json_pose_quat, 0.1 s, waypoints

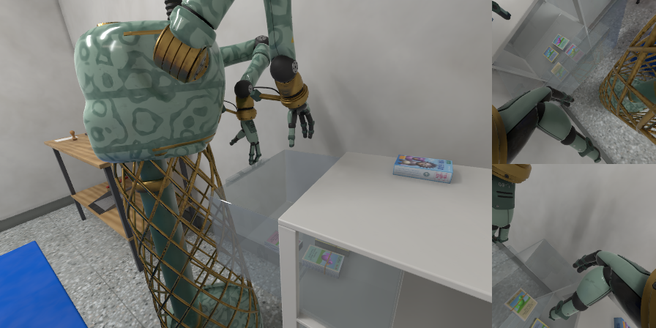R 335 -91 277, 0 0 -100, 71 71 0, 76, tips 13 -5 104, 18 84 105, 3 84 105. L 187 61 208, -40 41 -82, -58 58 57, 81, tips 13 10 103, 18 -89 104, 3 -89 105. Camera 139 -664 446, 7 93 -36, 99 -11 -9
{"right": {"position": [0.335, -0.091, 0.277], "rotation": [0.001, 0.383, 0.924, -0.001], "gripper": 0.076, "thumb": [0.013, -0.005, 0.104], "index": [0.018, 0.084, 0.105], "middle": [0.003, 0.084, 0.105]}, "left": {"position": [0.187, 0.061, 0.208], "rotation": [0.113, 0.365, -0.881, -0.278], "gripper": 0.081, "thumb": [0.013, 0.010, 0.103], "index": [0.018, -0.089, 0.104], "middle": [0.003, -0.089, 0.105]}}

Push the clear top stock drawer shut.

{"right": {"position": [0.372, -0.116, 0.280], "rotation": [0.001, 0.384, 0.923, -0.001], "gripper": 0.080, "thumb": [0.013, -0.011, 0.103], "index": [0.018, 0.089, 0.104], "middle": [0.003, 0.090, 0.105]}, "left": {"position": [0.202, 0.047, 0.207], "rotation": [0.116, 0.366, -0.881, -0.276]}}
